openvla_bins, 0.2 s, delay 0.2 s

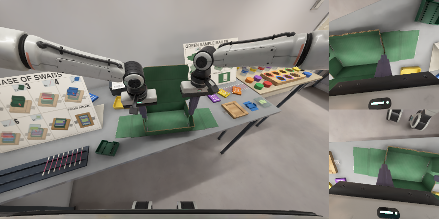R 131 11 542, 0 67 74, -99 10 -9, 0. L -101 28 546, -4 50 87, -99 12 -11, 0. Base. Head 0 48. Camera 496, 0 -67 -74

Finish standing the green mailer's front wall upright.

128 128 131 128 128 128 0 128 125 125 129 128 128 72 128 128 128 128 128
